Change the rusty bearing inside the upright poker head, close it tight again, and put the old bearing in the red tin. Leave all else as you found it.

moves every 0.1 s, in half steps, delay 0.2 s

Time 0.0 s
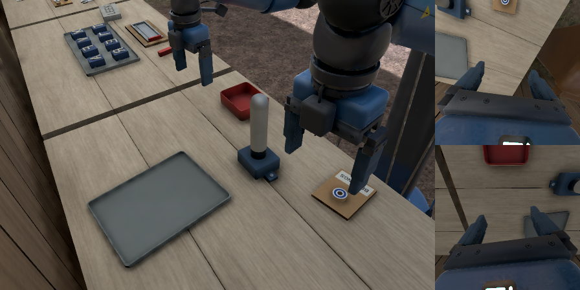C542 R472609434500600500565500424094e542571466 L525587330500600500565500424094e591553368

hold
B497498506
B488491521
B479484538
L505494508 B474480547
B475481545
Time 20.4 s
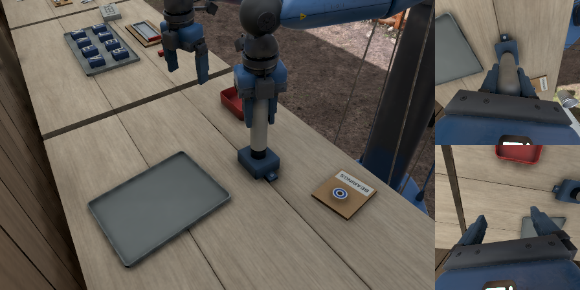C542 R469609435500600500576500435094e538569470 L509615393500600500596500526037e587546406

L500498504502390500500
L500498504502390500500
L500498504502398500510
L500498502502436500500
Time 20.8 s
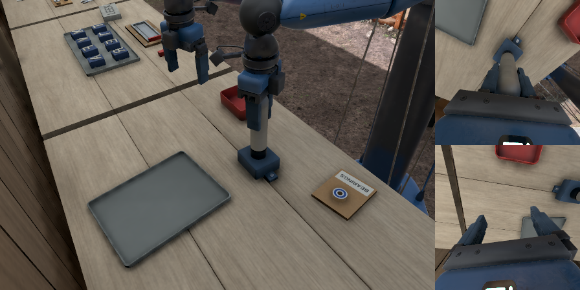C542 R469609435500600500576500435094e538569470 L509615393500600500545500589037e587546406

hold
hold
hold
L500500500
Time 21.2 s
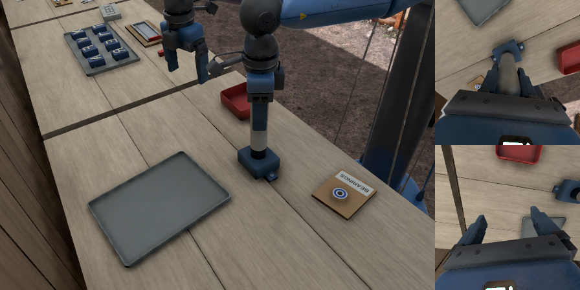C542 R469609435500600500576500435094e538569470 L509615393500600500508500600046e587546406

L500500500
hold
hold
L500500500500544502500
L500500500500590502500
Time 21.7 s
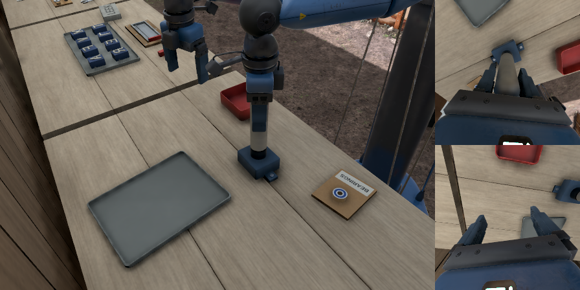C542 R469609435500600500576500435094e538569470 L509615393500600501508499600047e587546406

L502500500500604500500
L500498500500606500500
L500498502500608502500
L500500502500606502500
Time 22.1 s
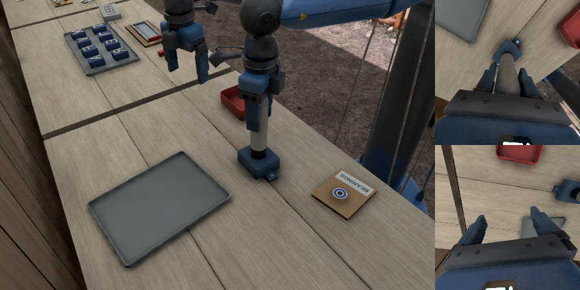C542 R469609435500600500576500435094e538569470 L509615393500600501566499575047e587546406

L502500500500606500500
L500498500500606500500
L500500500500606500500
L500500500500606502500
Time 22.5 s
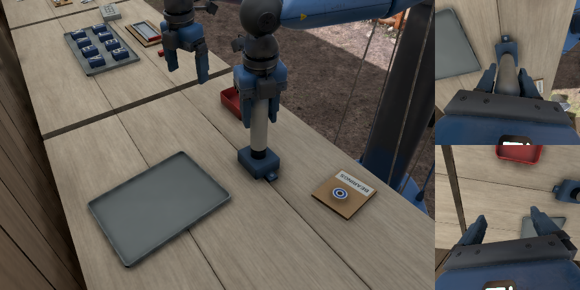C542 R469609435500600500576500435094e538569470 L509615393500600501599500514047e587546406

L500498500500608502500
L502500500500608500500
L502500500500606500500
L500498500500606500500
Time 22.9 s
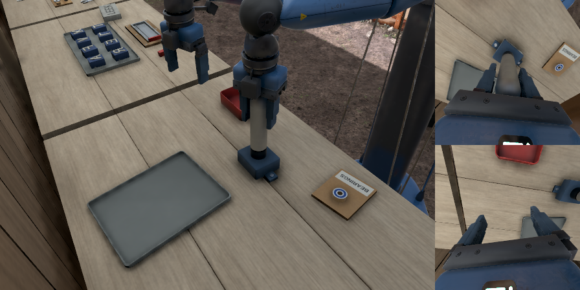C542 R469609435500600500576500435094e538569470 L509615393500600501572501430047e587546406

L500498500500606502500
L500500500500606502500
L502500500500606500500
L500498500500608500500
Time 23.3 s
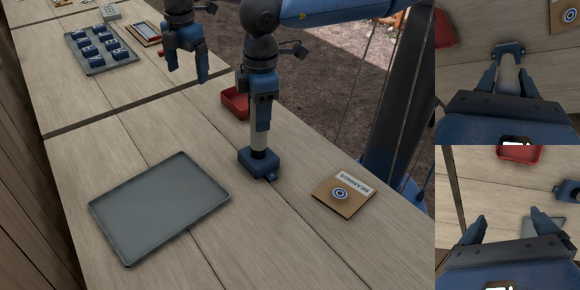C542 R469609435500600500576500435094e538569470 L509615393500600501499501400047e587546406

L500500502500608502500
L500500502500606502500
L502500500500606500500
L500498500500606500500
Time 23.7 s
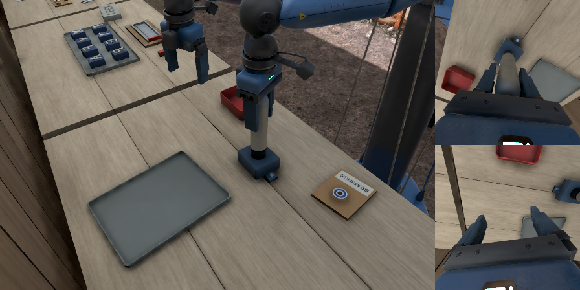C542 R469609435500600500576500435094e538569470 L509615393500600501427501432047e587546406

L500498500500606502500
L500500500500608502500
L502500500500606502500
L500498500500606502500
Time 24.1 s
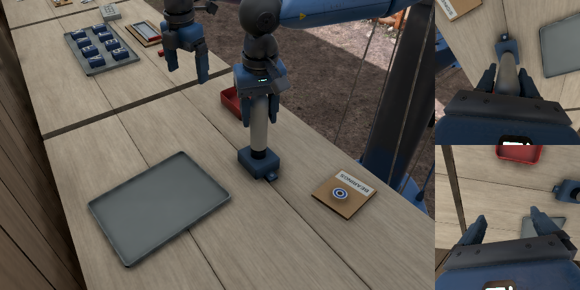C542 R469609435500600500576500435094e538569470 L509615393500600501400500506047e587546406

L500500500500608500500
L500500500498600500460
L500500500500566502500
L502500500500532500500
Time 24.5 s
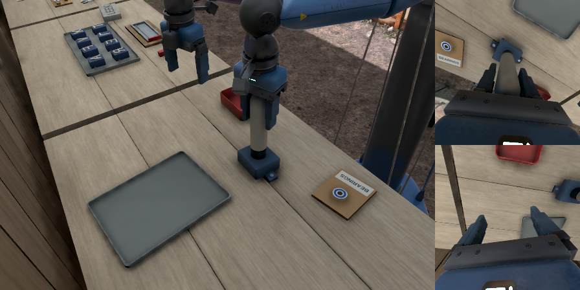C542 R469609435500600500576500435094e538569470 L509615393500600501436500577047e587545406

hold
L500498502500502500500
L500498502500500500490
L500498502500500502490
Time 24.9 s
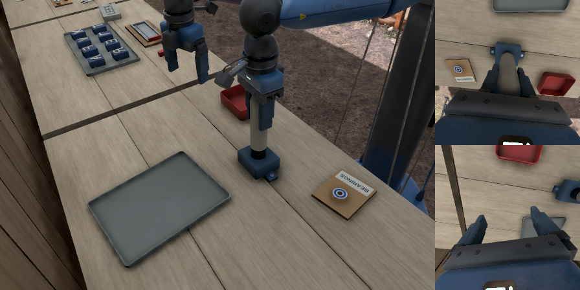C542 R469609435500600500576500435094e538569470 L509615393500600501455500589037e587546406

L500498502500492502490
L500498502500454500500
L500498502502414500500
L500498502500396500500
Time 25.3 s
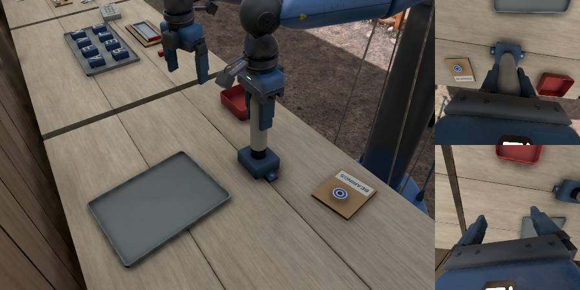C542 R469609435500600500576500435094e538569470 L509615393500600500449500586037e587546406

L500498502500392500500
L500498502500392500500
L500498502500392500500
L500498502502392500500
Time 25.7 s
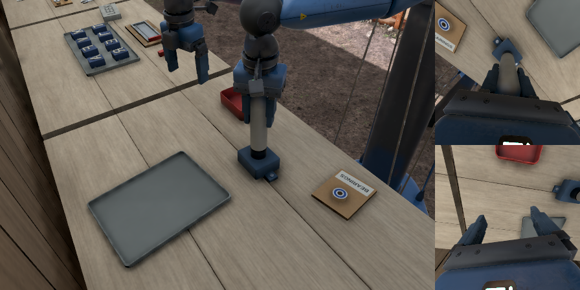C542 R469609435500600500576500435094e538569470 L509615393500600501401500515037e587546406

L500498502502394500500
L500498502502392498500
L502498502502392498500
L502498502502392498500
